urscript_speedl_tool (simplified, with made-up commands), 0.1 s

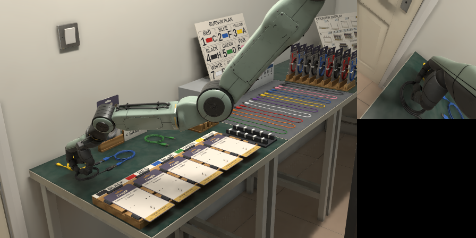R -354 669 1227, -5 100 3, -78 -6 63, 0, tips 22 45 128, 25 66 130, 8 54 76, -13 52 68. Base. Camera 679, -1 37 93, 100 4 0

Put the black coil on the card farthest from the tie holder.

speedl(in_tool([0.012, -0.074, -0.127, 0.14, -0.05, -0.38]), a=5)
rq_move(255)
set_thumb([0.000, 0.000, 0.000])
set_index([0.000, 0.000, 0.000])
set_middle([0.000, 0.000, 0.000])
set_ring([0.000, 0.000, 0.000])
set_base([0.000, 0.000, 0.00])
